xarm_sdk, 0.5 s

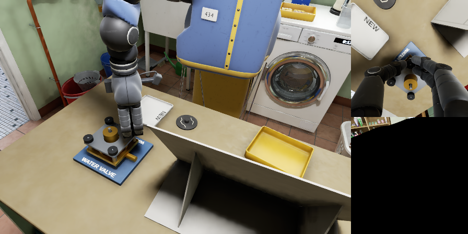R 684 -112 97, -1 0 -100, 84 54 -1, 12, tips 0 -18 176, 15 14 177, -15 19 177. Camera 1090 160 552, -71 -25 -66, -36 93 3
arm.set_servo_cartesian([684.1, -111.5, 96.6, -179.6, -0.5, 122.9])
arm.set_gripper_position(66)
arm.move_thumb(0.0, -18.1, 175.7)
arm.move_index(15.2, 13.7, 176.7)
arm.move_middle(-15.2, 18.8, 177.3)

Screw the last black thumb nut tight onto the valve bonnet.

arm.set_servo_cartesian([684.1, -111.9, 94.1, -179.8, -0.4, 99.6])
arm.set_gripper_position(0)
arm.move_thumb(0.0, -15.1, 174.7)
arm.move_index(15.2, 15.7, 177.7)
arm.move_middle(-15.2, 13.1, 175.6)
